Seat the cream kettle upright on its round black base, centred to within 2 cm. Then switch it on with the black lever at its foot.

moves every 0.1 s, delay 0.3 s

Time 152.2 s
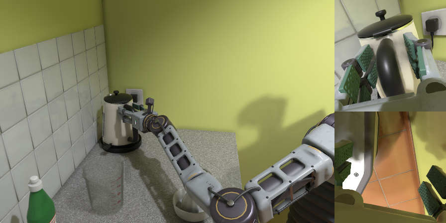C523 R722810514497599511567494574112e755664473 L464610521439504579579500561054e542620385

L515497483497499498500
L515498484497500498500
L514499484498500498500e508496484
L514499483498500498500e511504485
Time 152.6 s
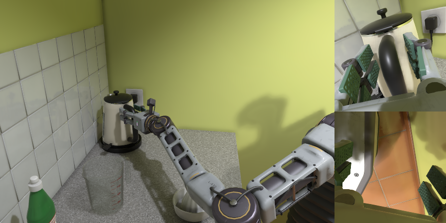C523 R722810514497599511567494574112e755664473 L466610517439506579579500562054e543617381

L514499481497499497500e512504485
L512500479495498496500e512502484
L511501477494498496500e513504485
L506504477494497494460e510502488
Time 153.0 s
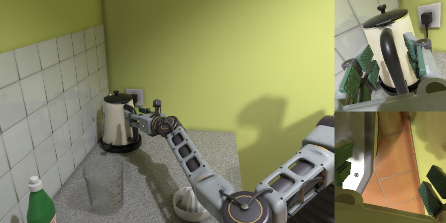C523 R722810514497599511567494574112e755664473 L472610510439511578579500562054e546614373

L489508482492495491460e497486497
L475513488490494489460e486473505
L470513495489494490465e480465511
L473512499490494491500e479461515
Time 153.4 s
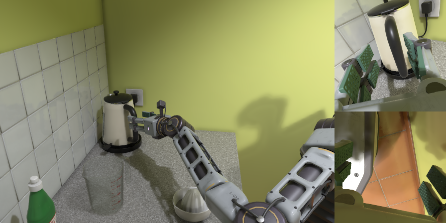C523 R722810514497599511567494574112e755664473 L476611501437521575577499564050e551615366

L477508502492494492500
L481505504494495494500
L483504505495496495500
L485504506495497495500e489453522
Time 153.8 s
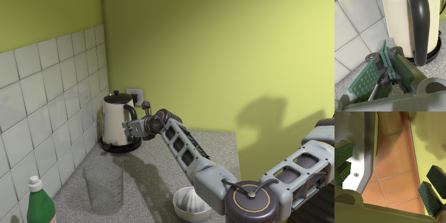C523 R722810514497599511567494574112e755664473 L464618498436542565571498571000e544601370

L485504507495497495500e491461525
L483507509495497494500e491459533
L481507512495497494500e492460539
L480508512494496495500e492469543
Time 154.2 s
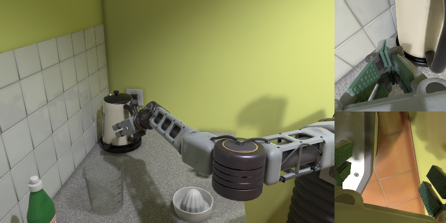C523 R722810514497599511567494574112e755664473 L455621500436552557566498575000e538579378

L481509513494496495500
L485516514496498496500
L489523513498499497500
L494522507499499499500
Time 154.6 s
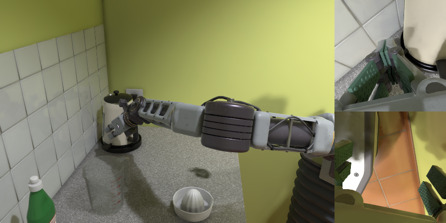C523 R722810514497599511567494574112e755664473 L446626504438562548561499579000e534563395

L499515502
L502510499
L502508498
L502505499
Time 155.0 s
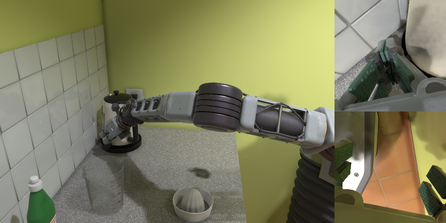C523 R722810514497599511567494574112e755664473 L440635510440567544559500581000e532561409

hold
hold
hold
hold
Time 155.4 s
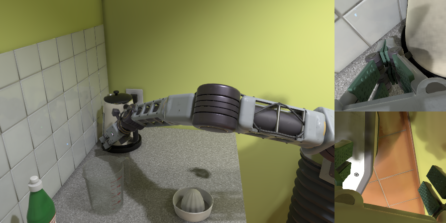C523 R722810514497599511567494574112e755664473 L440639510440567544559500581000e531562410

hold
L501499499
hold
L501499499
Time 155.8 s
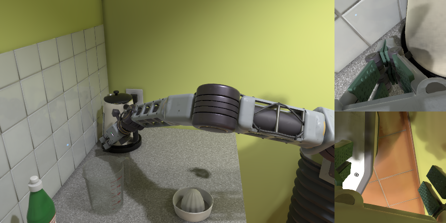C523 R722810514497599511567494574112e755664473 L440639510440567544559500581000e531562410

hold
hold
hold
L503491499
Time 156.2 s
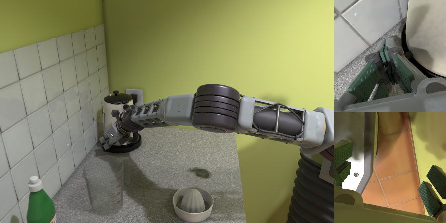C523 R722810514497599511567494574112e755664473 L440639509440567544559500581000e531562410

L505482497500500500540
L510471492500500500540
L515466487500500500540
L519468482500500500540
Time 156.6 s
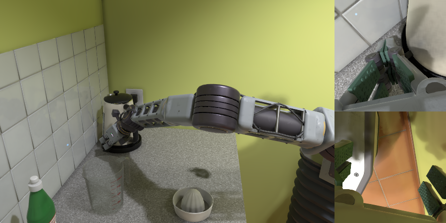C523 R722810514497599511567494574112e755664473 L440639509440567544559500581000e531562410

L522473478500500500540
L522478477500500500540
L521480478500500500540
L520481480499500500527
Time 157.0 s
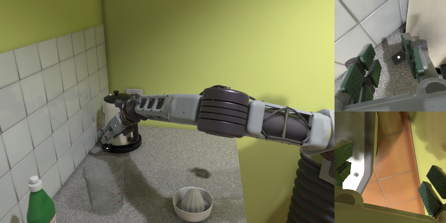C523 R722810514497599511567494574112e755664473 L445626504440567544559500581056e534561398

L519482481
L518483482
L518485484
L517485484e506548488
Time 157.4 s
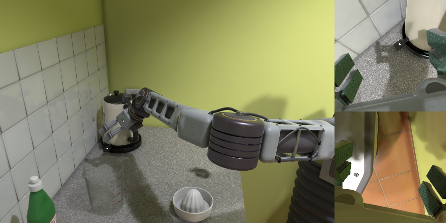C523 R722810514497599511567494574112e755664473 L454618495440567544559500580112e538570382

L519483481500499500500e508545491
L522481477e510541492
L519482480
L514487486
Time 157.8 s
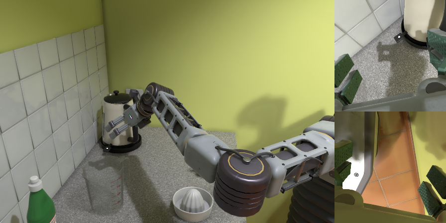C523 R722810514497599511567494574112e755664473 L462611488440567545560500580112e540590374

L507492492
L503496497
hold
hold
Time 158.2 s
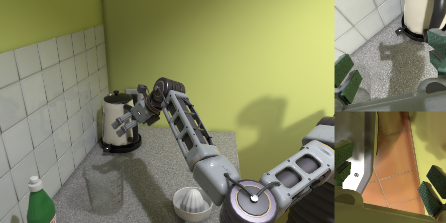C523 R722810514497599511567494574112e755664472 L469605480440567545560500580112e544605371

hold
hold
hold
hold
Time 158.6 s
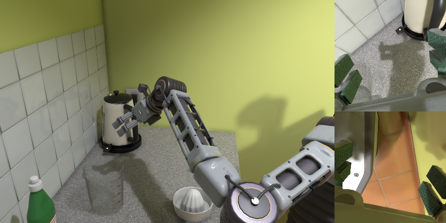C523 R722810514497599511567494574112e755664473 L470604480440567544559500580112e544605371

hold
hold
hold
hold
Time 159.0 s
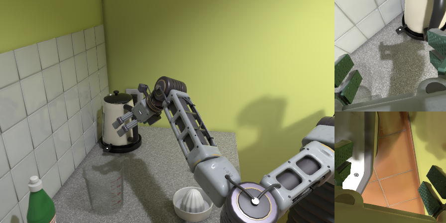C523 R722810514497599511567494574112e755664472 L470604480440567544559500581112e544605371

hold
hold
hold
hold
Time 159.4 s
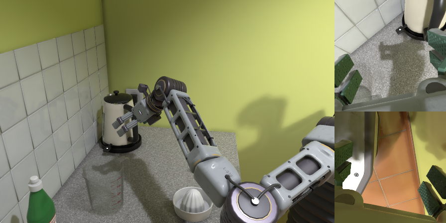C523 R722810514497599511567494574112e755664472 L470604480440567544559500581112e544605371

hold
hold
hold
hold
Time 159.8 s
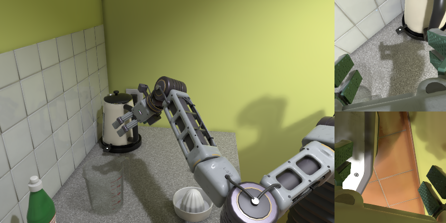C523 R722810514497599511567494574112e755664472 L470604480440567544559500581112e544605371

done
